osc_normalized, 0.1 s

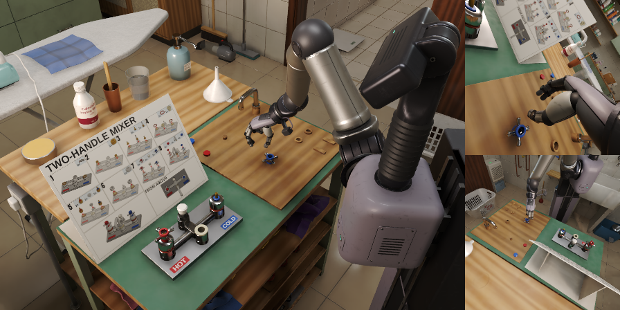R 318 -414 112, 0 1 -100, 98 -21 0, 31, tips 12 18 104, 20 61 105, 6 61 106, -8 34 55. Base. Camera 302 625 1000, 7 -74 -67, -100 -9 -1

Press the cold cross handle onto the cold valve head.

[-0.037, -0.027, -0.050, -0.004, -0.005, -0.025, 0.24, 0.000, 0.000, 0.000, 0.000, 0.000, 0.000, 0.000, 0.000, 0.000, 0.000, 0.000, 0.000, 0.000, 0.000, 0.000]
